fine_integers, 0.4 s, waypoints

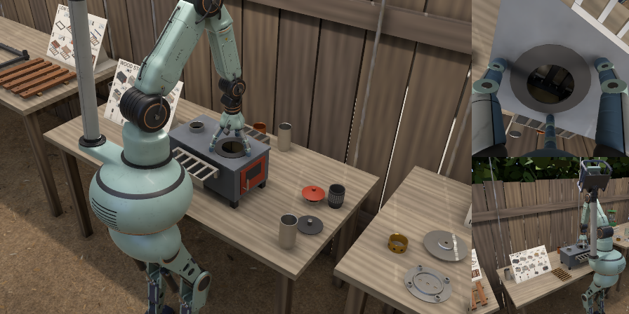R 331 -73 869, 0 0 -100, 10 99 0, 142, tips 0 -82 147, 71 41 147, -71 41 147. Base. Camera -877 -1004 1902, 65 49 -58, 60 -80 0
33122,-7288,86889,-1580,-31370,37,14210,0,-8156,14694,7137,4129,14683,-7146,4101,14680,0,0,0

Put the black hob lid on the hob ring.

33055,-7308,91349,-1581,-31377,49,14210,0,-8106,14718,7127,4123,14636,-7078,4094,14633,21,-26,0
